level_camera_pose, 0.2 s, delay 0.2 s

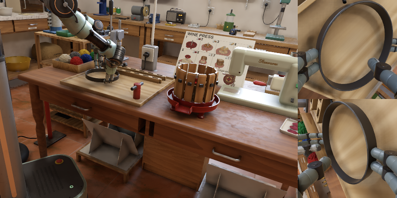R -198 404 1216, -32 60 73, 24 80 -55, 61, tips 0 -34 145, 12 44 147, -12 44 147. L -252 408 1345, 21 85 -48, 34 -53 -78, 74, tips 0 40 146, 12 -51 146, -12 -51 146. Base. Camera 470, 3 41 91, 100 -8 0
R451601554468560573524580445061t500500500i500500500m500500500 L437602586521585452534447422074t500500500i500500500m500500500 B500500500

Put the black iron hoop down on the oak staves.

R459585554464559573526581448041t500504500i500493500m500493500 L444587584523585452537447424054t500496499i500508500m500509500
